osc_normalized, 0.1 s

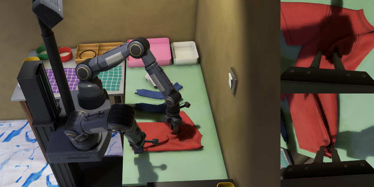R 324 -122 33, 0 48 -88, 1 -88 -48, 21. L 519 -18 24, 3 -10 -99, 34 -93 10, 35. Base. Camera 391 -1149 1368, -3 73 -68, 100 -2 -6

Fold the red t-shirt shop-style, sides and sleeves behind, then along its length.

[0.000, 0.000, 0.000, 0.000, 0.000, 0.000, 0.77, 0.000, 0.000, 0.000, 0.000, 0.000, 0.000, 0.37, 0.000, 0.000, 0.000]
